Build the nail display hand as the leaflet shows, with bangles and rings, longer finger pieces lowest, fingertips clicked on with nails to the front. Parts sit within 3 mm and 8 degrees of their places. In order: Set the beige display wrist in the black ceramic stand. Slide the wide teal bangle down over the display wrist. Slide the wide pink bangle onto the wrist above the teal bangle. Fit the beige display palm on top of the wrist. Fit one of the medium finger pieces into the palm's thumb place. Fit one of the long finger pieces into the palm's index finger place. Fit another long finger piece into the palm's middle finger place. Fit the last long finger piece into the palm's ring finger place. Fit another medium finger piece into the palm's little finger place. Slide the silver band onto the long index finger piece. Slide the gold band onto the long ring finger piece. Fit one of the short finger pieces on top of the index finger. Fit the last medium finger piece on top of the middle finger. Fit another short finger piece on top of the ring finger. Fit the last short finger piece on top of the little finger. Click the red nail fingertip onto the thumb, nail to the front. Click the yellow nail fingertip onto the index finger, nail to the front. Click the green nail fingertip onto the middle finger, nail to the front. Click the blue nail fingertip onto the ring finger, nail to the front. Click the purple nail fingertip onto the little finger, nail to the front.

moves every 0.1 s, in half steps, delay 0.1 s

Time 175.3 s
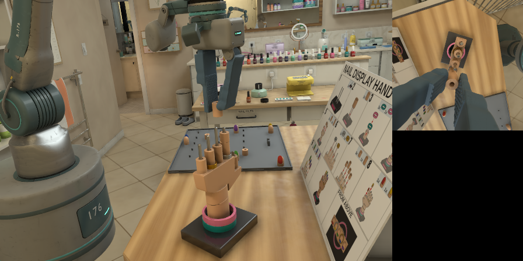C519 R505542392499600501425499566017e424453433

hold
R499498504
hold
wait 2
R491504495
R486512490
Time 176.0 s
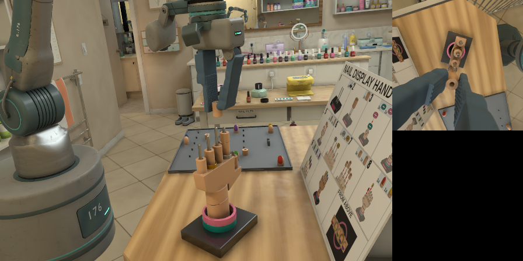C519 R505542392499600501425499566017e424453434

R487520492
R494522497
R498518502
R498512502
R498506502
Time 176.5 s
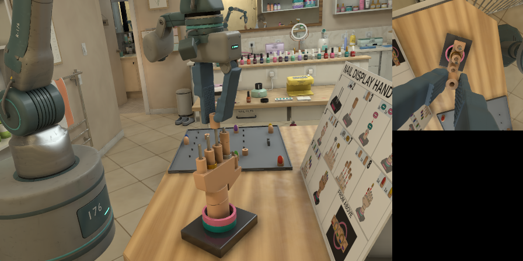C519 R503547391499600501425498566017e424453433

hold
hold
R498496502
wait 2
R498512502
R498528502
R498534502
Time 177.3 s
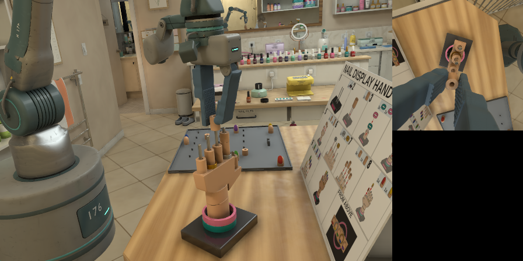C519 R503548391499600501425499566017e425454432

R498528500
R496518503
R498508502500500500510
R498502502500500500507
hold
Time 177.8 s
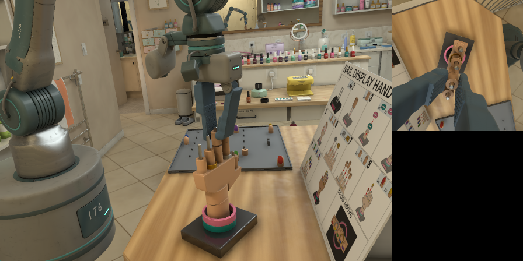C519 R503555391499600501425498566017e426455431

hold
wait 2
R496494503
R495486505
R495460505
R499436510
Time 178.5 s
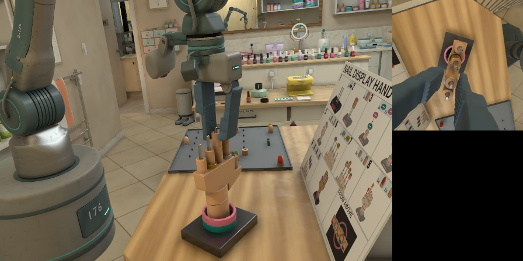C519 R503555391499600502425498566024e426454432

R510442541
R521468578498500500504
R527502603
R529526609
R527542607
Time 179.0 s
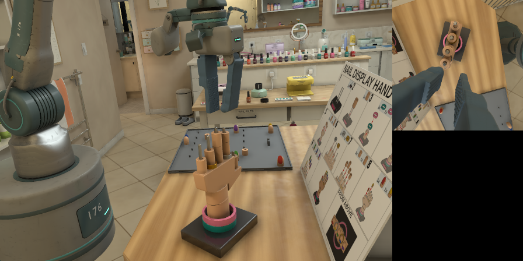C519 R507545404499600500425499566024e424452438

R527548605
R525552604
R525554604
R524558600
R524558600502500498500
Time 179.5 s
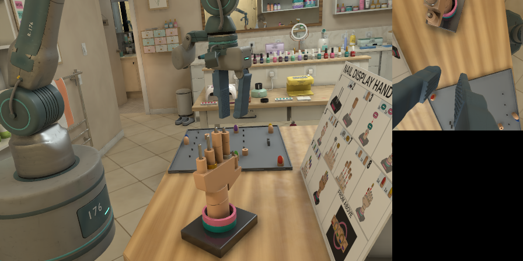C519 R514558431499600500425499566028e430454445

R524562598
R524562598
R523564596
R525564593
R525564591
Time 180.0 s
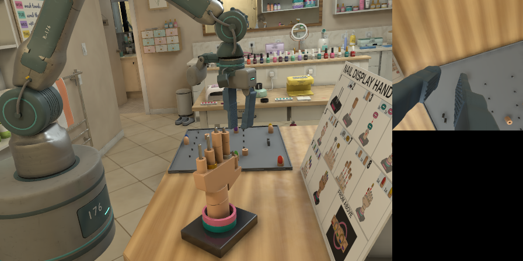C519 R521574456499600500425499566028e440459454

R523564590500500498500
R519558578
R513546561
R506526531
hold
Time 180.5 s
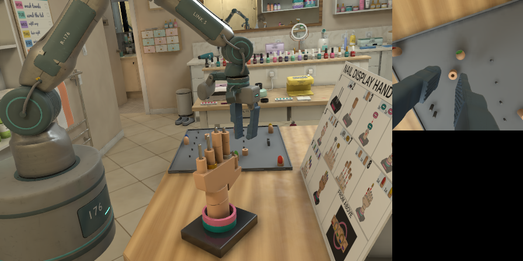C519 R526589477499600499425500566028e451468464

hold
hold
hold
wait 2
R497496496
hold
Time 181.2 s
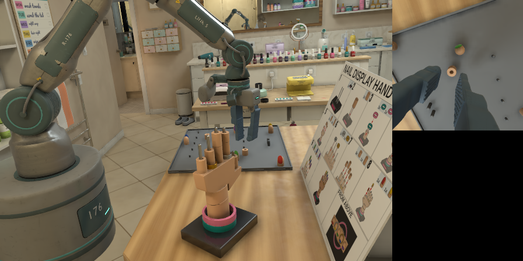C519 R527591478500600500425500566028e452469465

R497496496
hold
hold
R498520500
R498542502
R498554500
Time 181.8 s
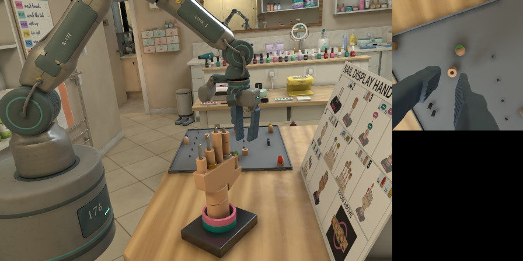C519 R527592478500600500425500566028e453469465

R498546498
R499528496
R499512496
hold
R498498498
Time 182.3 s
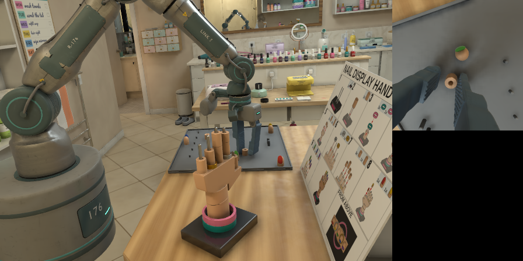C519 R527602478500600500425500566028e457474466

R498498500500500500472
hold
hold
hold
hold
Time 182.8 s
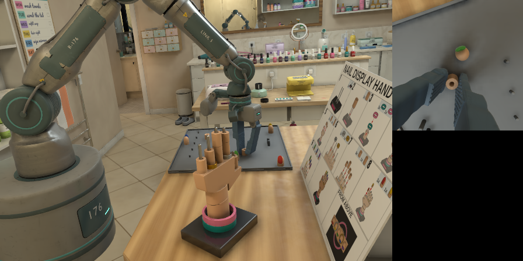C519 R527602478500600499425500566017e458474466

hold
R498466498
R497432494
R493408479
R486410458
